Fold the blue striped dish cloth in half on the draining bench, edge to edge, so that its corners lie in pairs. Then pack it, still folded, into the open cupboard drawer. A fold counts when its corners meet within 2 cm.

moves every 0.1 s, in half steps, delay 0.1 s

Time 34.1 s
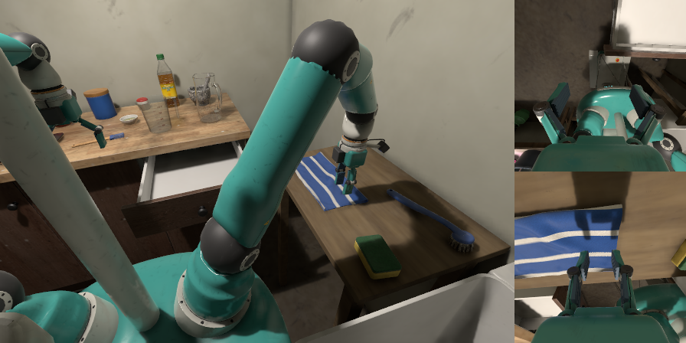C535 R552617391497600499520500402038e518518344 L375573386500600500596500528096e361510315

R500540494
R500532497
R500518500
hold
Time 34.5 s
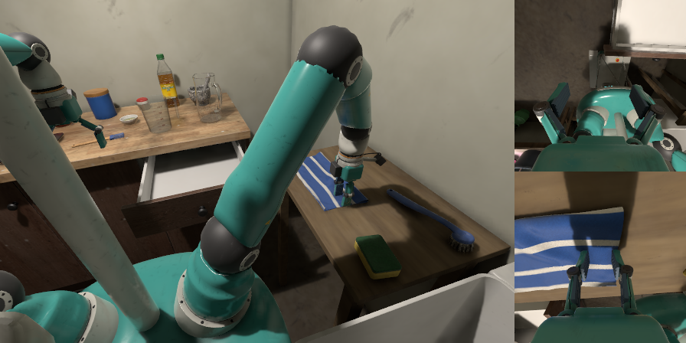C535 R553625389500600500519500402038e520520346 L375573386500600500596500528096e361510315

R500506500500500500500
hold
R500504500500500500490
R500506500500500500490
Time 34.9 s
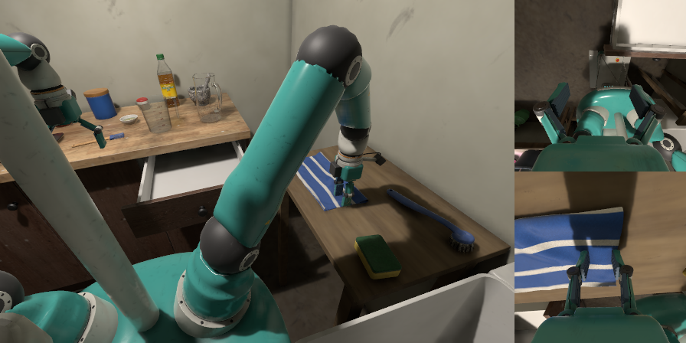C535 R553625389500600500519500402038e520520346 L375573386500600500596500528096e361510315

R500506503501500501490
hold
R500506503
R499506504500500500500
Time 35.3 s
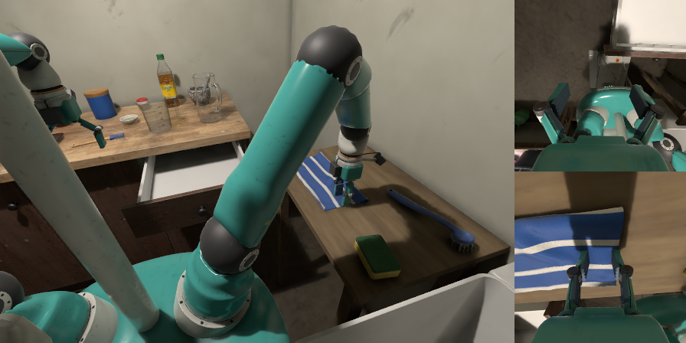C535 R553625390500600500519500402038e520520346 L375573386500600500596500528096e361510315

R499504504
R500496503501500501490
R499484501501500501490
R500468500500500500490
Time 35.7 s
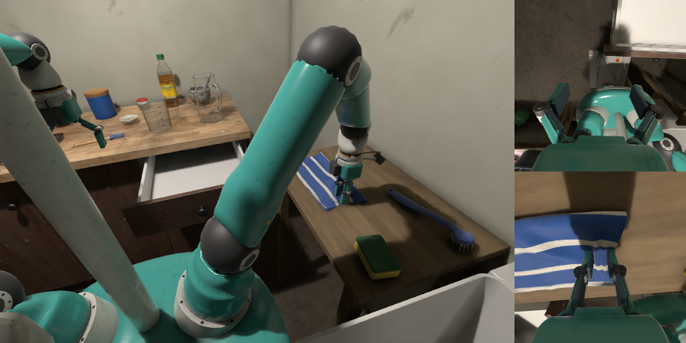C535 R553625390500600500519500402019e520520346 L375573386500600500596500528096e361510315

R500458500500500500491
R500472500501500501486
R500490500
hold
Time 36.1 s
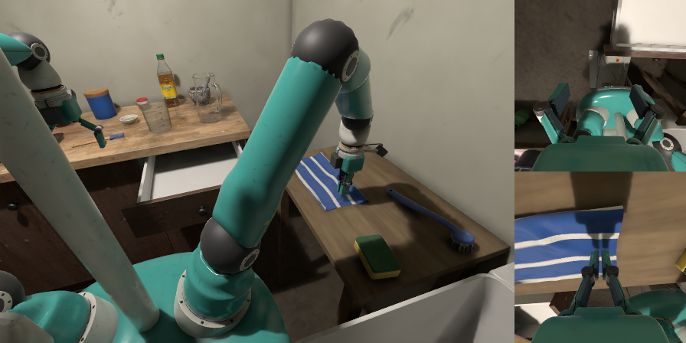C535 R552619390500600500519501402000e518518344 L375573386500600500596500528096e361510315

hold
R502502489501500499532
R505506480503500500500
R506510478504500501500
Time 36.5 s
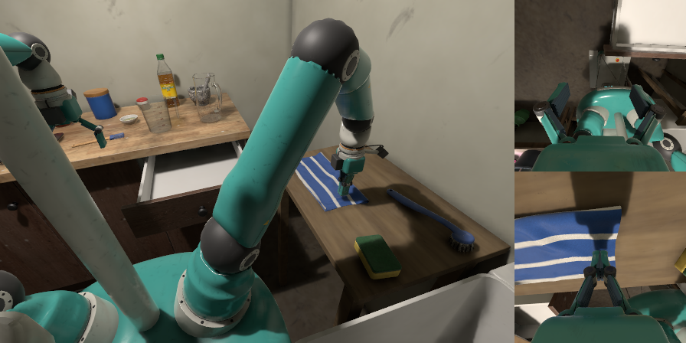C535 R553620389500600501519501402000e517518343 L375573386500600500596500528096e361510315

R505512483504500501500
R504516490
R501518493503500500500
R500520497
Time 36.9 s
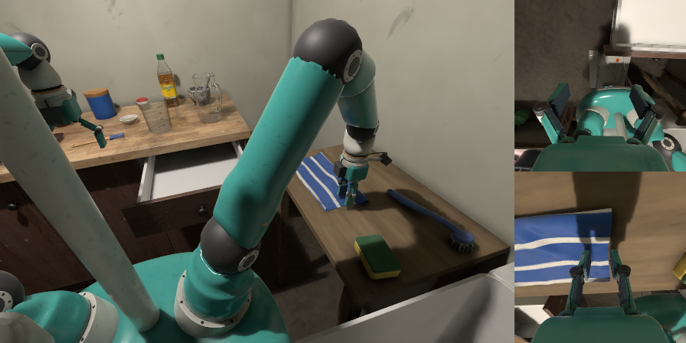C535 R554623386499600504519504402032e518518342 L375573386500600500596500528096e361510315

R501518499
R501510499
hold
hold
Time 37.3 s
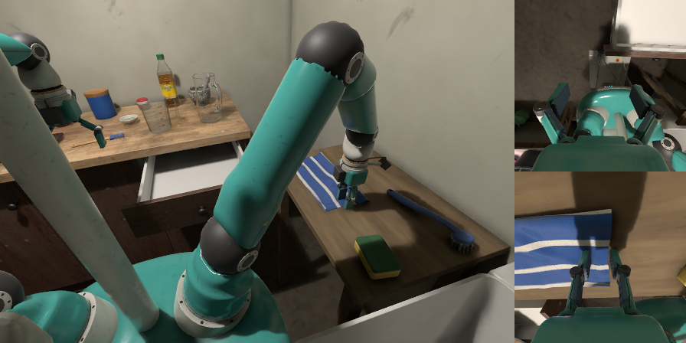C535 R554626386499600504519504402032e519519343 L375573386500600500596500528096e361510315

R499504504499500501468
R498504509
R498504511500500500500
R498504511
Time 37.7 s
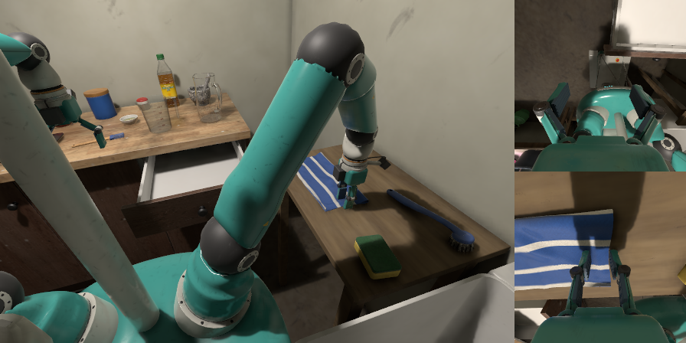C535 R554626386499600504519504402028e520519344 L375573386500600500596500528096e361510315

hold
R500504500
R499492501
R499480501
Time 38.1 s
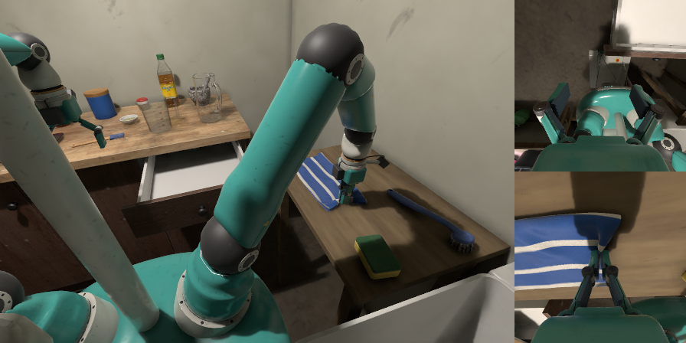C535 R553626388499600504519504402003e520519344 L375573386500600500596500528096e361510315

R500462500
R500454500
R500468500
hold
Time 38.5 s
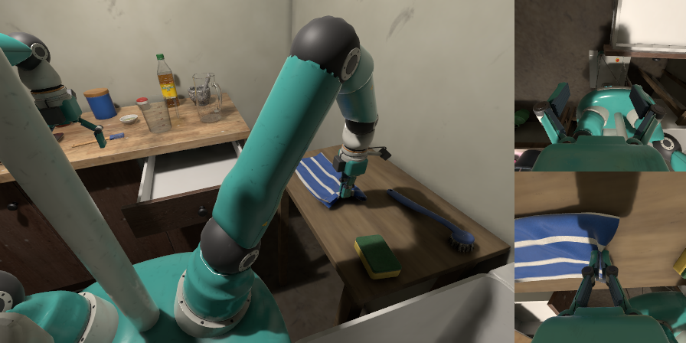C535 R553618388499600504519504402003e517517342 L375573386500600500596500528096e361510315

hold
hold
hold
R492470500500496500500
R483440504499492499500
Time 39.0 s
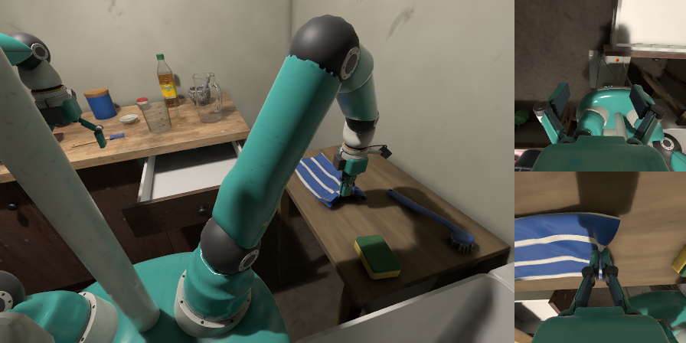C535 R553618388499600504519504402003e517517341 L375573386500600500596500528096e361510315

R475416507496486499500
R468404509496484499500
R465396509497480500500
R462392509497476500500
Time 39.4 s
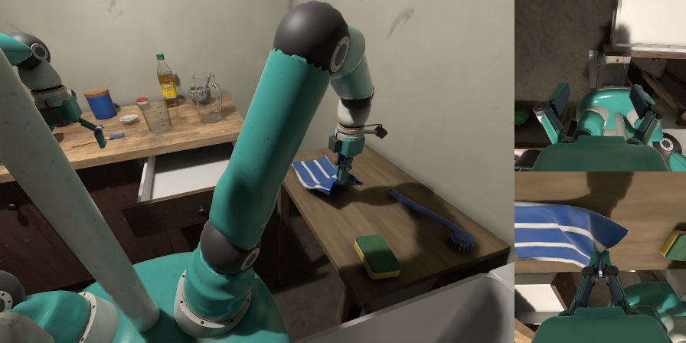C535 R548602389500600502528502404003e510512335 L375573386500600500596500528096e361510315

R461392510497472500500
R461390510499470501500
R457390512499466501500
R453390514499462501500
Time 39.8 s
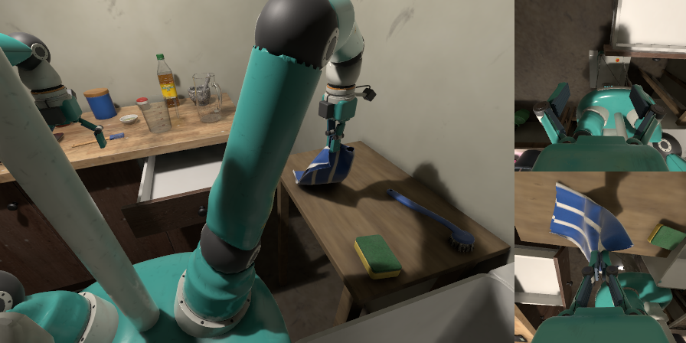C535 R540578391501600501547500412003e505509328 L375573386500600500596500528096e361510315

R444394520500458500500
R435404530501456501500
R423422543503454500500
R412442555506454500500
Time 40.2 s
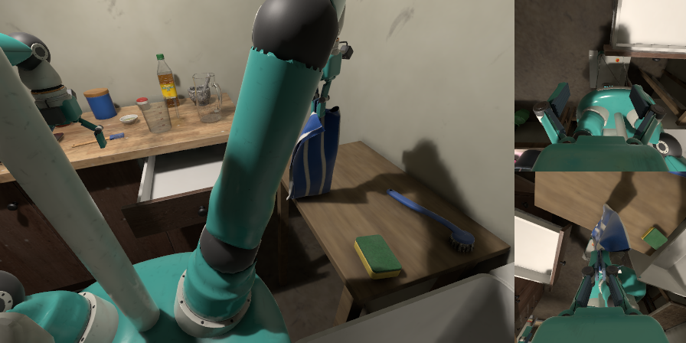C535 R527556396501600501571500429003e505509327 L375573386500600500596500528096e361510315

R405464565507456498500
R403482571508458500500
R402494576510458498500
R402498578510458498500
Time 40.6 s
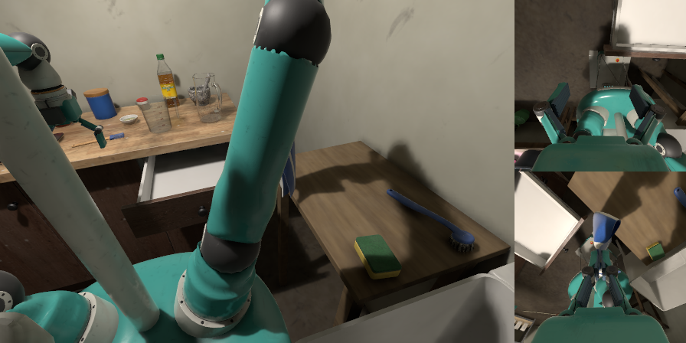C535 R508547409502600506590501456003e505510336 L375573386500600500596500528096e361510315

R400500577510460498500
R402500576510460498500
R400502571510462498500
R397506566508464500500
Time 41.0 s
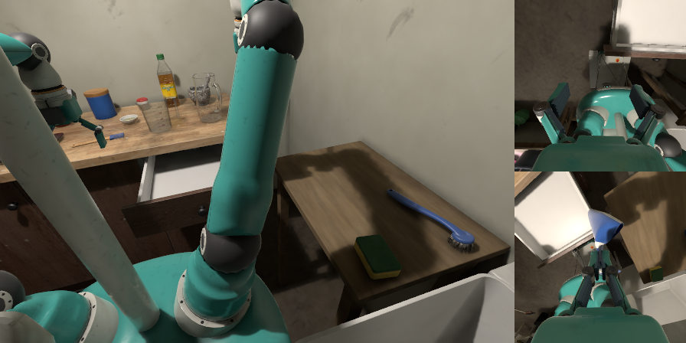C535 R486547425501599513599501484003e498512350 L375573386500600500596500528096e361510315

R394512552507468501500
R391516539506472500500
R392522524503476500500
R393526511501480501500
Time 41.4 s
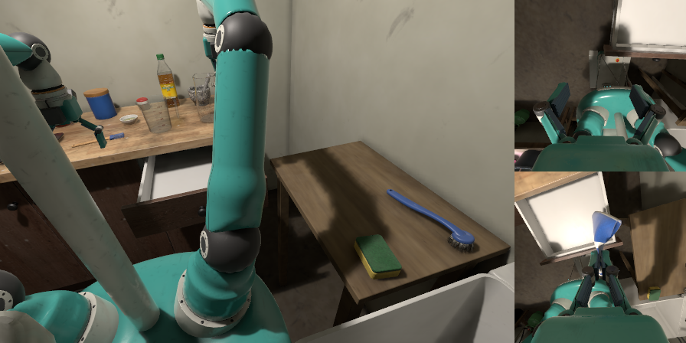C535 R464549436499598518600500508003e487515361 L375573386500600500596500528096e361510315

R397530498500486503500
R400532488497492503500
R403534482496494502500
R406534479496494502500
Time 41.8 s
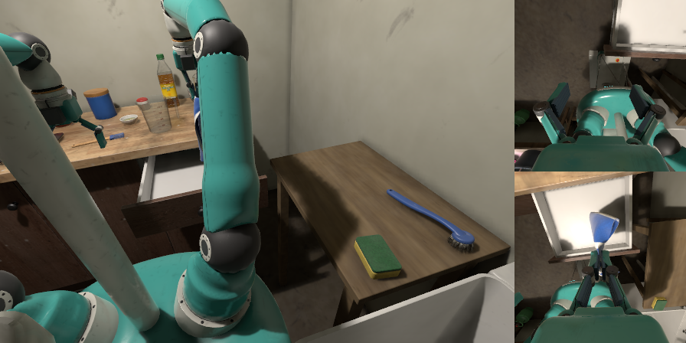C535 R441556436496599517598501519003e477517366 L375573386500600500596500528096e361510315

R406534479496494502500
R406534479496494502500
R406534479496494502500
R406534479494494503500
